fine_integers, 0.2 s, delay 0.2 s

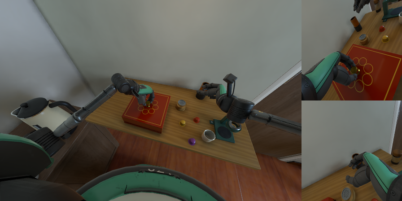R 502 -202 175, 59 57 -58, 69 -72 0, 29, tips 15 25 124, 23 69 125, 6 69 125, -10 40 66, -21 39 60. L 444 78 99, 1 -3 -100, -75 66 -3, 17, tips 15 -30 124, 24 -64 126, 6 -60 125, -10 -43 56, -22 -42 50. Base. Head 8 48. Camera 95 10 543, 63 9 -77, 13 -99 -1
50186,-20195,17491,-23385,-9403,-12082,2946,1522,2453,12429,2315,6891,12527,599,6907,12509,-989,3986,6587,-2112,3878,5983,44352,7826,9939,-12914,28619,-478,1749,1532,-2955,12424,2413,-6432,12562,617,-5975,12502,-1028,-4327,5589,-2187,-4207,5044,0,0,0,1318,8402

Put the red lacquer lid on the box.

50168,-20198,17504,-23383,-9404,-12086,2992,1447,2399,12434,2312,6896,12525,597,6912,12505,-996,3989,6594,-2082,3871,5975,44375,7819,9017,-12918,28615,-496,258,1754,-5123,11703,2201,-5028,12066,598,-5273,12203,-1068,-4303,5554,-2135,-4176,5104,-11,-10,2,1327,8400
